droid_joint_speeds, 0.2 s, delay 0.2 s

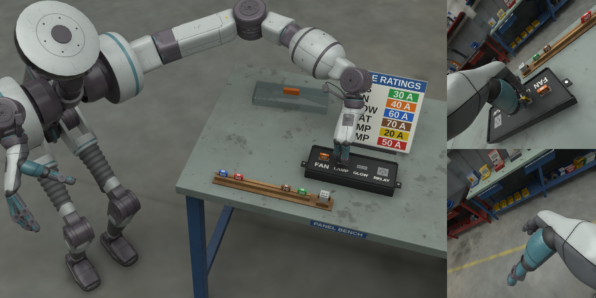R joints 21 110 54 141 -94 89 -14, 569 -280 332, 70 41 -59, 22 -90 -37, 119, tips 21 -14 152, 30 130 154, 6 130 155. L joints -21 111 48 71 138 -61 -73, 787 611 75, 13 5 -99, -55 83 -3, 3, tips 21 -45 153, 34 -68 155, 9 -69 154. Torso joints 284. Base. Camera 1579 -543 1494, -54 44 -72, 64 77 -1

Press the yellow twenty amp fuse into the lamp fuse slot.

[0.00, 0.00, 0.00, 0.00, 0.00, 0.00, 0.00, 0.00, 0.000, 0.000, 0.000, 0.000, 0.000, 0.000, 0.000, 0.000, 0.000, 0.00, 0.00, -0.01, 0.01, -0.01, 0.03, 0.03, 1.00, 0.000, 0.000, 0.000, 0.000, 0.000, 0.000, 0.000, 0.000, 0.000, 0.000, 0.000, 0.000, 0.00]
